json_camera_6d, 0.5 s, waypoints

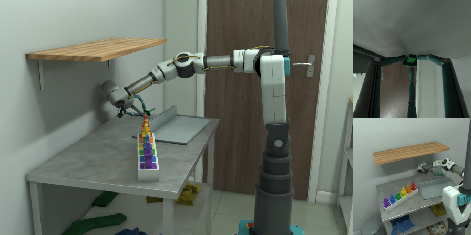R -181 -27 2114, 45 35 82, -62 -54 56, 36, tips 0 -24 200, 21 12 199, -21 12 199. Base. Camera 567, 1 -96 -27
{"arm": {"position": [-0.181, -0.027, 2.114], "rotation": [-0.644, 0.765, 0.026, -0.622, -0.542, 0.565], "gripper": 0.036, "thumb": [0.000, -0.024, 0.200], "index": [0.021, 0.012, 0.199], "middle": [-0.021, 0.012, 0.199]}, "base": [0.000, 0.000, 0.000]}

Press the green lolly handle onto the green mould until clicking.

{"arm": {"position": [-0.181, -0.025, 2.115], "rotation": [-0.644, 0.765, 0.026, -0.622, -0.543, 0.564], "gripper": 0.014, "thumb": [0.000, -0.011, 0.200], "index": [0.011, 0.006, 0.199], "middle": [-0.011, 0.006, 0.199]}, "base": [0.000, 0.000, 0.000]}
